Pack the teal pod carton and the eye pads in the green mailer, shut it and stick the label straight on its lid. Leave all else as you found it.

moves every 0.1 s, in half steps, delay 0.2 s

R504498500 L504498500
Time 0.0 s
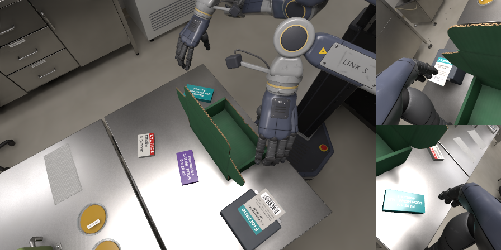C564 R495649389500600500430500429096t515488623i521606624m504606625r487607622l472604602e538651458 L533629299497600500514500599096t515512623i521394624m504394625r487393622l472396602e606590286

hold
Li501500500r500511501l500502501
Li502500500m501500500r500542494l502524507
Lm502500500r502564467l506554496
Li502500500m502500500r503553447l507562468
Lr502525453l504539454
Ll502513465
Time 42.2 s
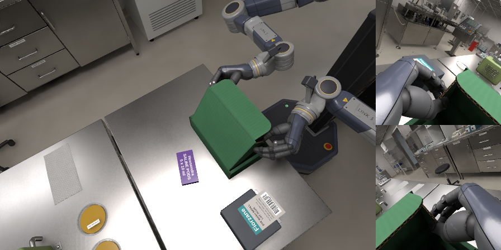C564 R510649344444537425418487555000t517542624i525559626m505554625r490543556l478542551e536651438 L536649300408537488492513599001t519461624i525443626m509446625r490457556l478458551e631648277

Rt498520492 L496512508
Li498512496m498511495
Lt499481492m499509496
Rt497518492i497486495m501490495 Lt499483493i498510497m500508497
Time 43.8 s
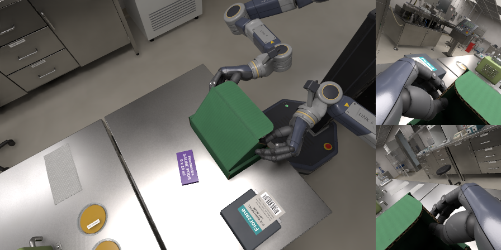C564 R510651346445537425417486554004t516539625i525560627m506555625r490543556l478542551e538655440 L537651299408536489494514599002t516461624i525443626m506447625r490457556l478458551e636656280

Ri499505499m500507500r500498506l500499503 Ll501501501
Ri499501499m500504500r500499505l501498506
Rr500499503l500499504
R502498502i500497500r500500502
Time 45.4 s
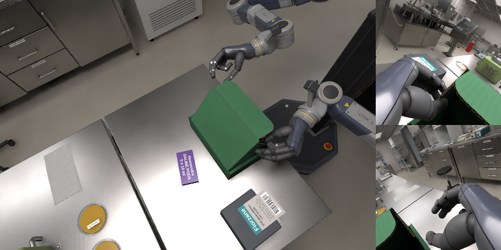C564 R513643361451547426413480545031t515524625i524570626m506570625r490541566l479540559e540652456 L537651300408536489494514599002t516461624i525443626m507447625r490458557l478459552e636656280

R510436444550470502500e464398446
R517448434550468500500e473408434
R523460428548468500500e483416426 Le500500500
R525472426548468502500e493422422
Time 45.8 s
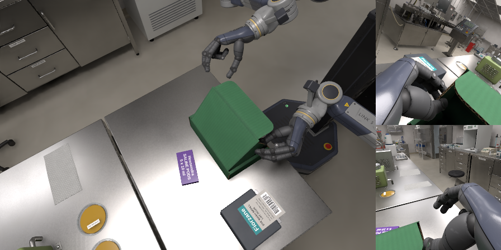C564 R512628352466572440406468515052t515514625i524581626m506581625r490541566l479540559e530629447 L537651300408536489494514599002t516461624i525443626m507447625r490458557l478459552e636656280

R525480430548468502500e499438426
R523486436546466502500e507446428
R522494444542468502500e511454434
R520502452538472502500 Lt499494498i498508497
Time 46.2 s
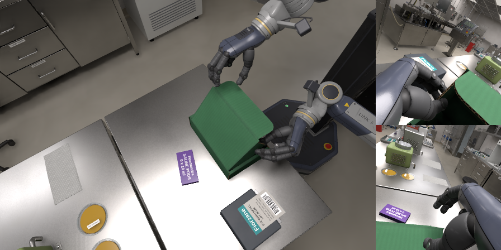C564 R518621337478590464407469480052t515513625i524581626m506581625r490541566l479540559e528611430 L537651300408536489494514599002t516462624i525443626m507447625r490458557l478459552e636656280

R514508468528478502500
R508510484516486502500
R504506494506494502500 L500502502
hold
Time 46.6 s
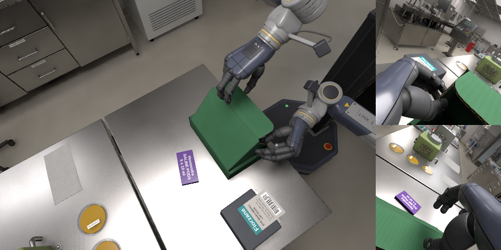C564 R522621327482597485414477455052t515513625i524581626m506581625r490541566l479540559e531604418 L537651299408536489494514599002t516462624i525443626m507447625r490458557l478459552e636656280

R500500502500500500500
hold
hold
hold
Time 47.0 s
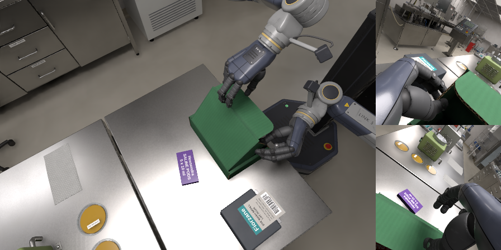C564 R522623326482598489416479450052t515513625i524581626m506581625r490541566l479540559e531603416 L537651299408537489494514599002t516462624i525444626m507447625r490458557l478459552e636656280

hold
R500508502 Lt499487495i497512495m499503498r500500501l500500501
R498520500 Lt501477491i496516493m499508496
R498532500 Lt502473488i495519492m499510495r500499500
R500538502 Lm499509496r500499499l500499499
R502528504500502500500 Lt501474488r500499498
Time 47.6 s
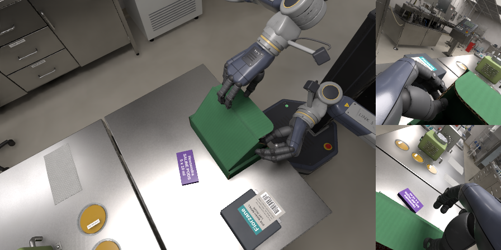C564 R522625326482598489416479450052t515513625i524581626m506581625r490541566l479540559e531605416 L537651299408537489494514599000t516461624i525444626m506447625r490458558l478459552e636656280

R504514502 Lt501480492i499513495m499507497r500500499l500500499
R504508502 Lt501493498i501504499m500502499l500501500
Re500498502 Lt501501500i501499500m501499500r500500501l500501501
Rt500499499 Lt500502500i499498500m501497500r500500501
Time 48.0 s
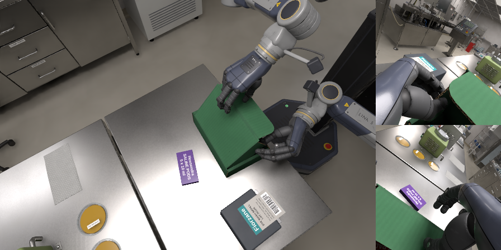C564 R522631326482598489416479451052t515514625i524581626m506581625r490541566l479540559e530608417 L537651299408537489494514599000t515460624i522445626m506448625r490457557l478458551e636656280

Lt499503500i500497500m501496500
Rt500498499 Lt499504500i500496500m500495500
Lt499508500i500492499m500490500r500502503l500500502
Lt499506500i500494499r500501504l500500503
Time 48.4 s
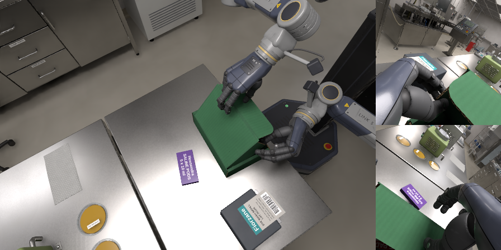C564 R522632326482598490416479451052t515513624i524581626m506581625r490541566l479540559e530608417 L537651299408537489494514599004t516463624i523443626m507446625r490457558l478459552e636656280

Lr500500504l501500503
Rt500500501 Li501499500r500501505l501502505
Lt500501500l501502503
L508498506r500502503l501501503
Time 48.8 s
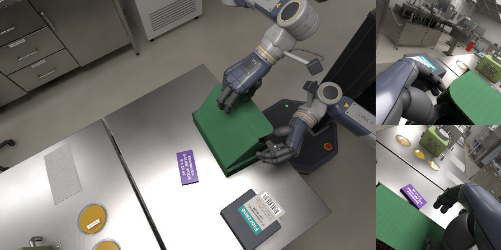C564 R522632326482598490416479451054t515512624i524581626m506581625r490541566l479540559e530608417 L537652299408537489494514599018t515470624i523436625m507437625r490458561l477459555e636656280

L518498512r500500502
L530500518r500500501
L542500520l500500501
L552496504e534502492
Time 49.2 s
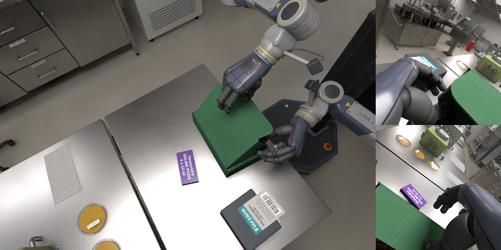C564 R522631326482598490416479451053t515512625i524581626m506581625r490541566l479540559e530608417 L539651300408537489494514599020t515470624i524436625m507436625r490460565l479461559e636657280

L556494482t500501500i500499500m500499500e556494482
R502504502 L558486458e580488479
R504510502 L555480440t500503500i500498500m500498500e596482479
R506520504t501500500 L551470434t500502500i500498500e598474483
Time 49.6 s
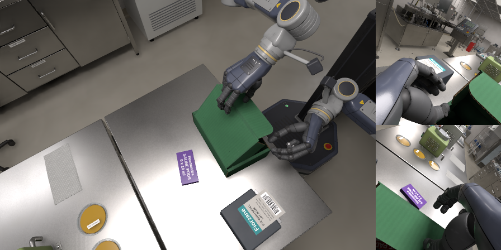C564 R522632326482598489416479451053t515512625i524581626m506581625r490541566l479540559e530608417 L549651301408537489494514599020t515471624i524436625m507436625r490460566l479461560e644657278

R508526506 L543466438t500502500i500498500m500498500e586470489
R508530506t501500500 L530470454e562476495
R506534506 L518482472e538484500
R502536504 L508490488
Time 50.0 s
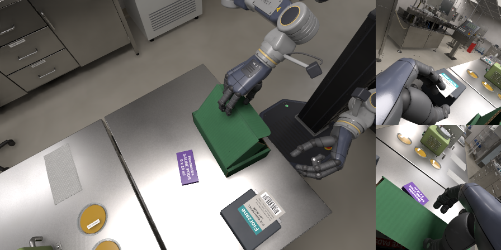C564 R523635326482598490416479451053t515513625i524581626m506581625r490541566l479540559e530610418 L561645287408537489494514599025t515473624i524433625m507434625r490460566l479461560e665652275

R500534504498500502500
R500530504496500508500t500507499i500497499m500497499
R502524504492500514500t499509499i500496499m500496499r500500498l500500498
R502522504490500516500i500496500r500500497
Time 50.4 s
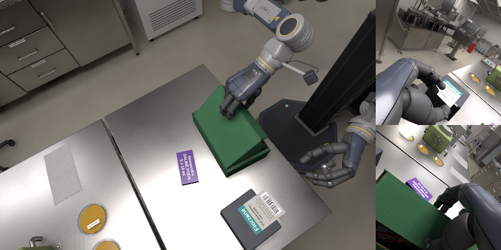C564 R524642327482598489416479451054t516512625i524581626m506581625r490541566l479540559e529614419 L563643283408537490494514599026t515473624i524433625m507433625r490460566l479461560e671650275

R502520504490500518500l500500498e498506510
R502516504490500518500e498508508
R502514504492500514500t500508500i499496500m500498500e500510502
R502512504494500510500
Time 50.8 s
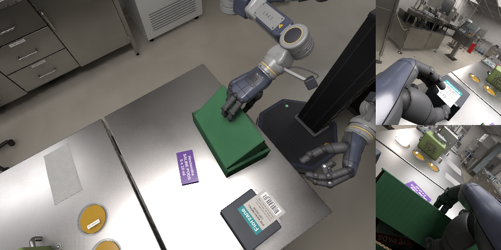C564 R524647327470594482419466452050t515514624i524579625m506578624r490541563l479540557e529616421 L563643283408537489494514599026t515473624i524433625m507433625r490460566l479461560e670650275

R502508504496500508500
Rm500497500
hold
hold
